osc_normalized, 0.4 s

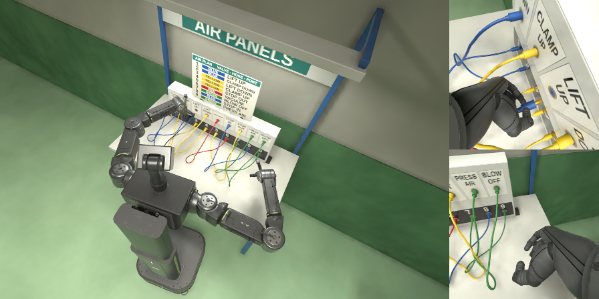R 395 -375 1051, 9 62 -78, 65 -63 -42, 14, tips 14 21 91, 14 58 91, 6 37 63, -8 34 56, -17 33 50. L 708 122 1005, 37 -73 -58, -11 -65 75, 2, tips 15 -28 90, 15 -48 93, 5 -38 52, -9 -37 47, -19 -36 43. Base. Camera -326 -316 2212, 58 10 -81, 31 -94 10

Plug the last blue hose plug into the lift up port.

[0.000, 0.000, 0.000, 0.000, 0.000, 0.000, 0.65, 0.000, 0.000, 0.000, 0.000, 0.000, 0.000, 0.000, 0.000, 0.000, 0.000, 0.000, 0.000, 0.000, 0.000, 0.000, 0.014, -0.001, -0.003, 0.000, 0.000, 0.000, 1.00, -0.010, 0.042, 0.037, -0.011, -0.023, 0.030, 0.000, 0.000, 0.000, 0.000, 0.000, 0.000, 0.000, 0.000, 0.000, 0.000, 0.000, 0.000]
